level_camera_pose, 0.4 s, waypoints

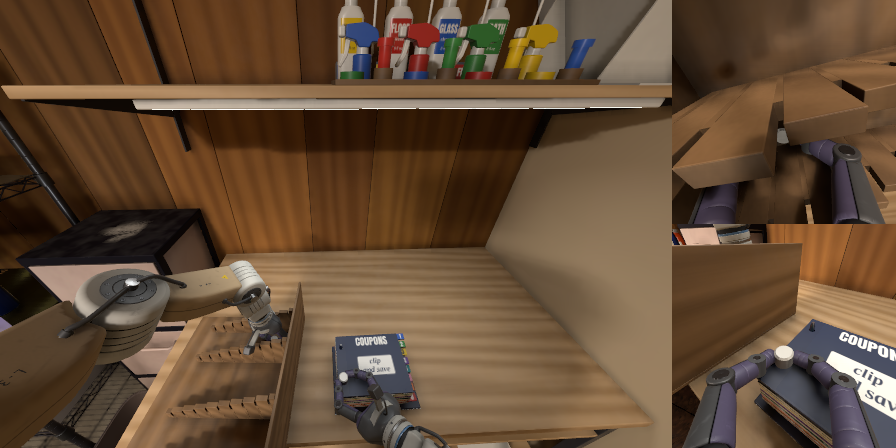R 20 598 254, -57 38 73, 79 2 61, 15, tips 0 -16 145, 0 15 145. L -190 662 392, 4 99 16, -98 0 21, 14, tips 0 15 145, 0 -16 145. Base. Head -2 32. Camera 1503, 0 53 85, 100 0 0
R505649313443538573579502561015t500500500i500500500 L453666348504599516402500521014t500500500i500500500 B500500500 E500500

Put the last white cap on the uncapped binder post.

R505649313443538573579502561000t500513495i500484494 L452658348504599516402500521000t500492498i500512496 E501500
